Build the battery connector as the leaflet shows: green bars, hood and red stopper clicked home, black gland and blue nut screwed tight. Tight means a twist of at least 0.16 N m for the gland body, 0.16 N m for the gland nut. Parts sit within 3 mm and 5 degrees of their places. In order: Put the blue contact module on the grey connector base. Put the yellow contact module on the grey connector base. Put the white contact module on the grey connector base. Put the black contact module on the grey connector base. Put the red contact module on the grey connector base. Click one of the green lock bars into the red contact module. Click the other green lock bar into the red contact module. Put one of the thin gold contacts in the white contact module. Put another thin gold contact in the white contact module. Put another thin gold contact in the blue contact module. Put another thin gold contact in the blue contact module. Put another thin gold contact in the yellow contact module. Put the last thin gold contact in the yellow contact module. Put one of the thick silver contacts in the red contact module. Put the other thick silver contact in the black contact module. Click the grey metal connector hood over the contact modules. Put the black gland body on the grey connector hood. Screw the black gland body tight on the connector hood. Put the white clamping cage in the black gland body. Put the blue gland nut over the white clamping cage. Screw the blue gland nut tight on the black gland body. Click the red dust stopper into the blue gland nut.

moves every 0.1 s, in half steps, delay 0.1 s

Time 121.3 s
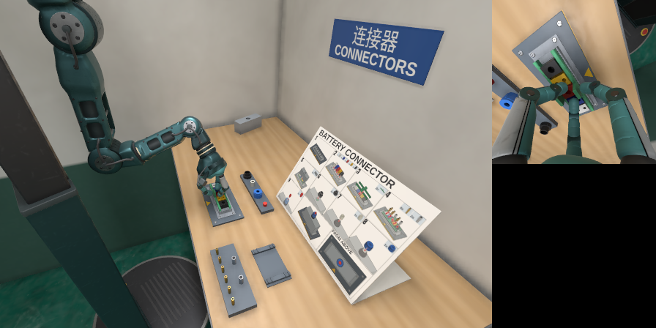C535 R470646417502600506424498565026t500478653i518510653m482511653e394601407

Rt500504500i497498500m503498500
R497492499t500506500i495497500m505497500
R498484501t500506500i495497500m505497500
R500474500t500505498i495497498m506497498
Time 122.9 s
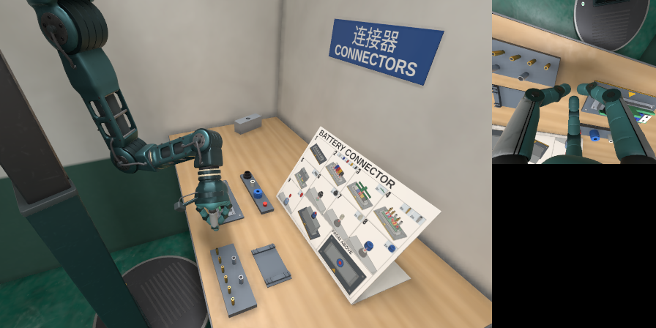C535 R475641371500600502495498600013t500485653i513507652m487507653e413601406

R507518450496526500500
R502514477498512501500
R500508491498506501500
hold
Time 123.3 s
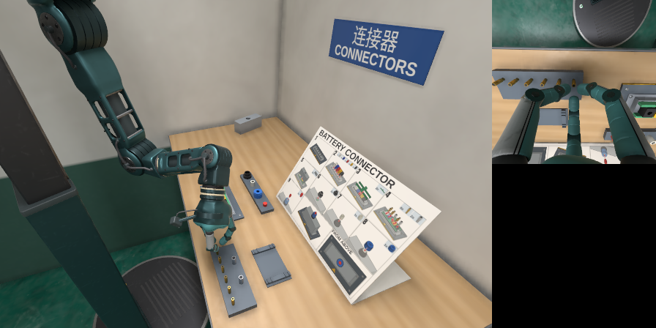C535 R477644359500600501516499599013t500485653i513507652m487507653e420599402

hold
hold
hold
hold
R498504501
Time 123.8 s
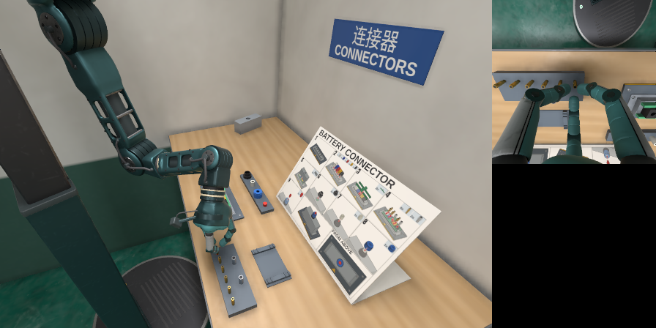C535 R477645359500600500517500598013t500485653i513507652m487507653e420599402

R496508502500498500500
R496510502
R498512501
R500518500
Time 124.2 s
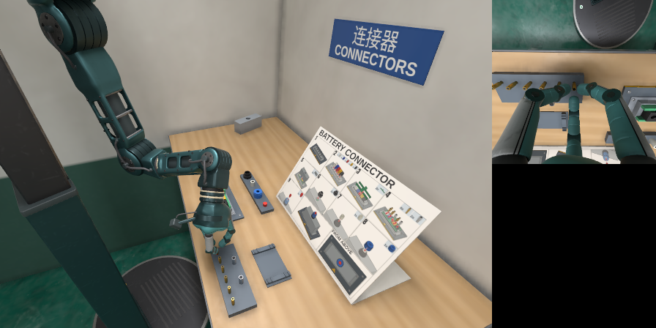C535 R476646359500600500517500599013t500485653i513507652m487507653e419600402

R500524500
R500520500
R500510500
R500504500
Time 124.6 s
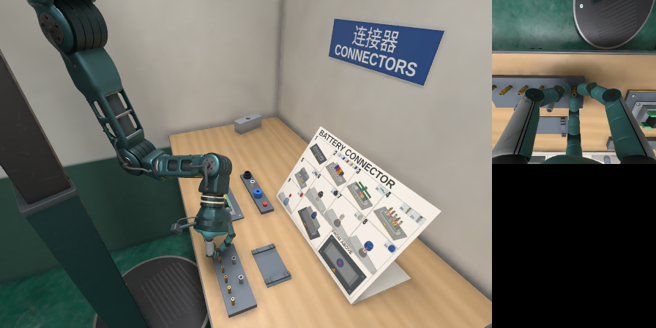C535 R476650359500600500517500599013t500485653i513507652m487507653e419600402

hold
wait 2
Rt500506500i496498500m504497500
hold
Rt500506500i495497500m505497500
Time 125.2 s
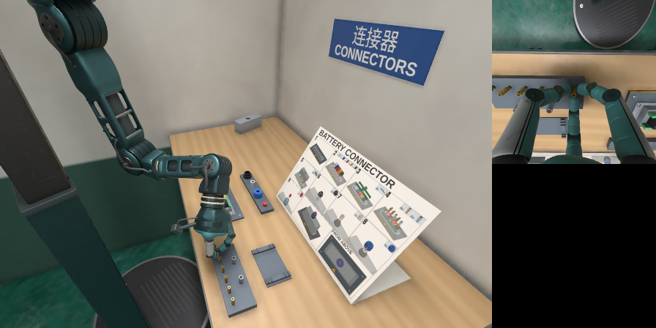C535 R476651359500600500517500599012t500486653i512507653m488507653e419600402

Rt500506500i495497500m505497500
Rt500504498i496498497m504497497
Rt500506496i492495494m509495494
Rt500509494i488493492m512493492
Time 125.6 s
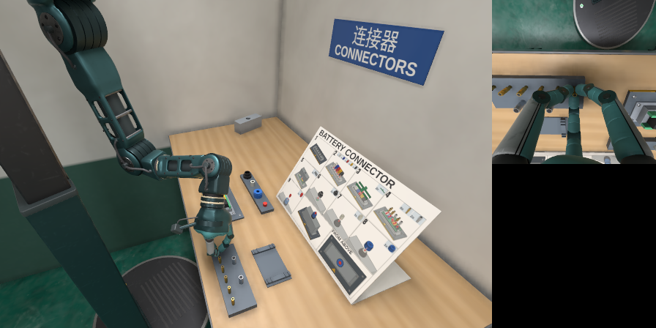C535 R476650359500600500517500599004t500491654i510506654m491505654e419600402

Ri489494493
R500494500m511494493
R500486500t500508496
R500474500
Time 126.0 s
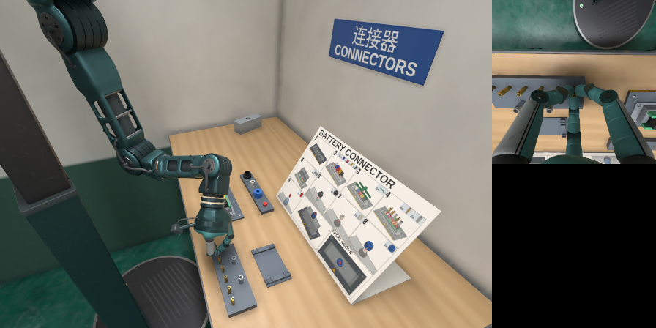C535 R476650359500600500517500599003t500491652i509505652m491505652e419600402

R500466500
R501460511500496500500
R498458532500488500500
R493460561500476500500
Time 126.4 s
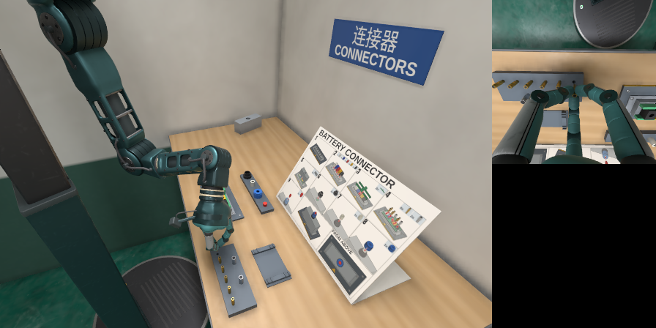C535 R476644360500600500516500599003t500491652i509505652m491505652e419600402

R492466590500462500500
R490474609501454502500
R489482616501450502500
R489486618503450501500
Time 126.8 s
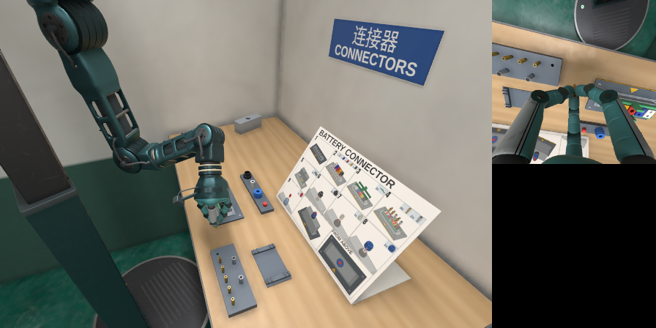C535 R475636377500600499491501600003t500491652i509505652m491505652e413601407

R489490618503450501500
R489494616502450499500
R489496618502450499500
R488498619503450501500
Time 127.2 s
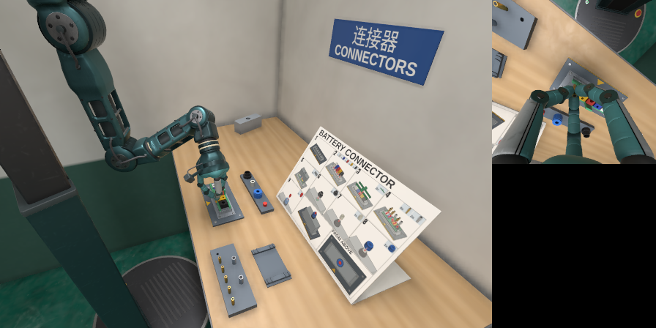C535 R473634401500600499457501590003t500491652i509505652m491505652e405602409

R490500620503452501500
R492504604503458501500
R495506573503470501500
R497506541503482501500
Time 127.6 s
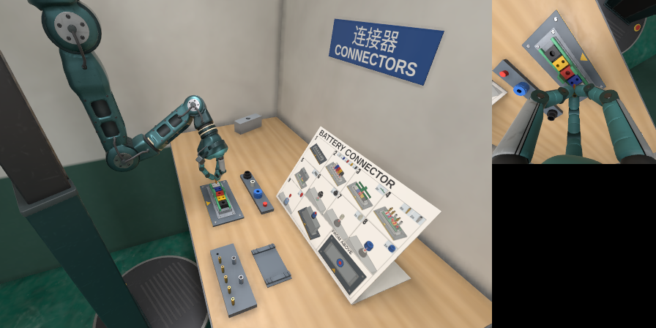C535 R471634425500600499429501570003t500491652i509505652m491505652e404602410

R499506521
R500504509502496499500
hold
hold
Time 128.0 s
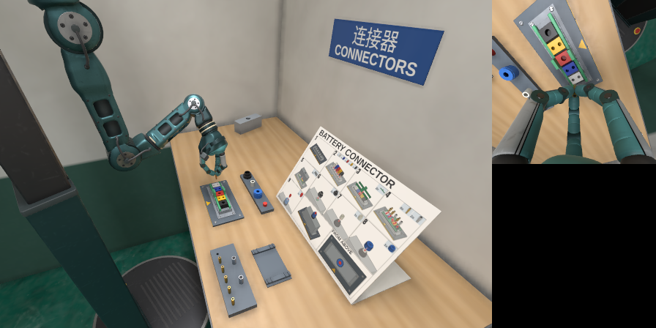C535 R470635431500600500423500564003t500491652i509505652m491505652e404602410

hold
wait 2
R502512499
R504524498
R504530498
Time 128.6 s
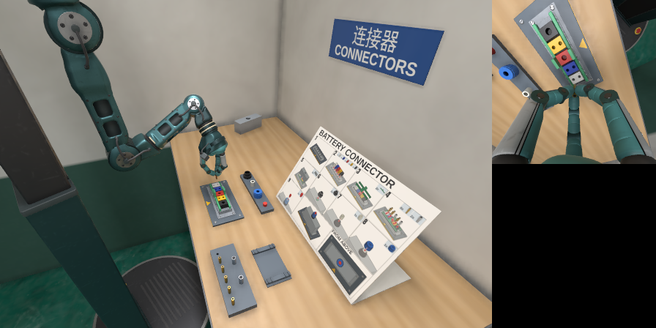C535 R471636431500600500423500564003t500491652i509505652m491505652e404602410

R502530499
R500524500502500499500
R498520501
R500516500
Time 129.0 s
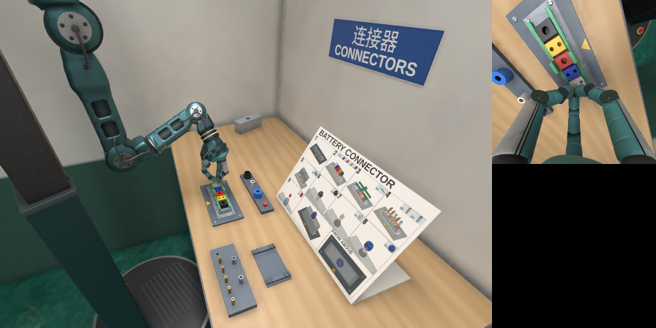C535 R471642430500600500423500564003t500491652i509505652m491505652e403602409

R500516500
R500512500
R500508500
R500504500
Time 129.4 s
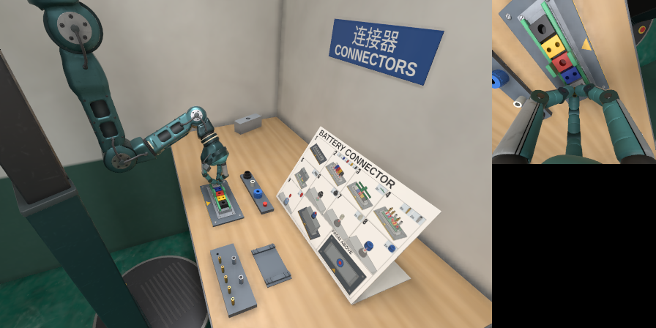C535 R471645430500600501423500564003t500491652i509505652m491505652e402602409

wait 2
Rt500504498i495497497m506497497
Rt500501500i499500500m501500500
Rt500499500i501500500m499500500
Rt500498500i501501500m499501500
Rt500498499i502501499m498501499
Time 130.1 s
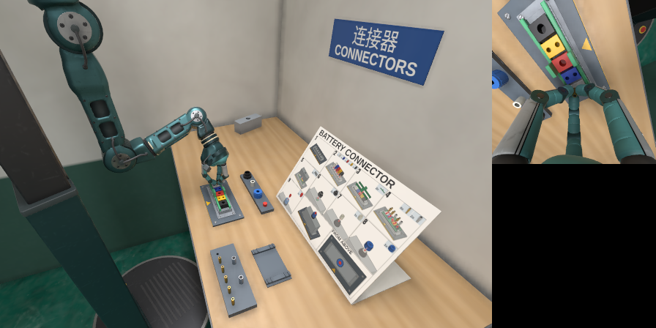C535 R471645430500600501423500564006t500490653i511506652m490506653e401602408

Rt500497500i502501500m498501500
Ri502501500m497501500
Rt500497500
R500496500
R500488500
